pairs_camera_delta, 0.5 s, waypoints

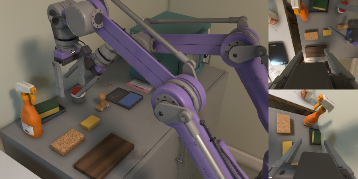R -231 -18 1151, -72 62 32, -55 -79 27, 80. L -198 -8 972, -2 84 54, 58 -43 69, 80. Camera 782, 2 -84 -54

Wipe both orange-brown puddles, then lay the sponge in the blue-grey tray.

done
